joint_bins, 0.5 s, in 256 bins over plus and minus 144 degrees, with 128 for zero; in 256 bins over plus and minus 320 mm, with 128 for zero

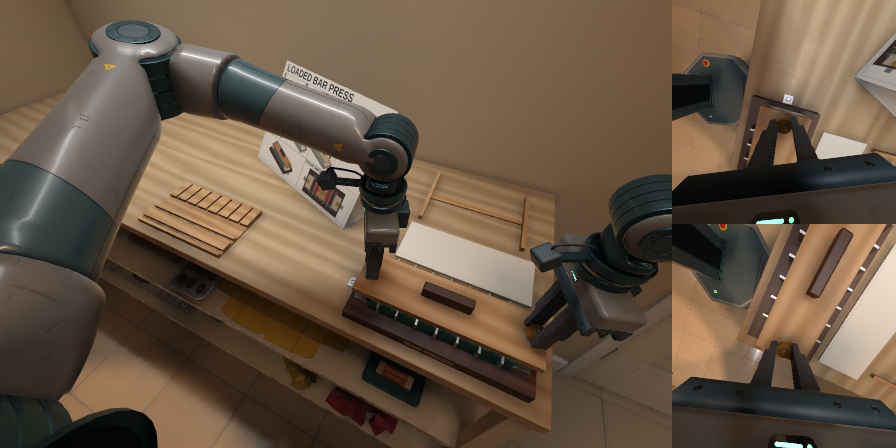R joints 85 52 -85 135 -92 93 165, 439 -227 85, 0 0 -100, 99 14 0, 25. L joints 100 25 -103 119 -86 78 -164, 491 59 86, 0 0 -100, 97 24 0, 26. Torso joints 696. Base. Camera 133 22 562, 67 20 -72, 29 -96 0

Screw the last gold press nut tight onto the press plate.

128 128 127 128 128 128 75 72 129 128 127 128 128 127 181 72 128 128 128 128
